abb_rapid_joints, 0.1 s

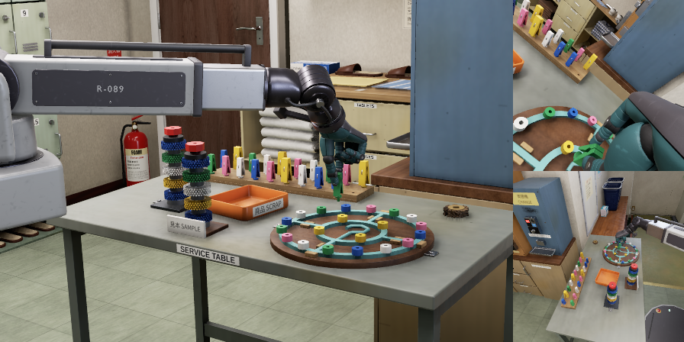R joints 27 86 96 30 -59 -54, 670 -210 125, 3 1 -100, 96 29 3, 0, tips 15 33 122, 18 57 121, 7 33 70, -8 29 64, -17 31 56. Torso joints 666. Base. Camera -477 -1365 542, 61 75 -24, 77 -63 -3
MoveAbsJ [26.7,85.5,95.6,30.2,-59.1,-53.5], vmax, fine, tool0;
g_MoveTo 0.0;
Set_thumb [15.4,32.6,122.5];
Set_index [18.2,56.5,121.3];
Set_middle [7.0,32.8,70.1];
Set_ring [-7.7,28.5,64.1];
Set_little [-17.0,31.2,56.2];
Set_torso [665.8];
Set_base [0.0,0.0,0.0];

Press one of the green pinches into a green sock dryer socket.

MoveAbsJ [31.8,85.1,74.7,32.5,-61.3,-58.8], vmax, fine, tool0;
Set_thumb [17.7,49.8,116.2];
Set_index [19.3,42.0,116.4];
Set_middle [7.0,32.8,70.6];
Set_ring [-7.9,28.5,63.8];
Set_little [-16.5,31.3,56.9];
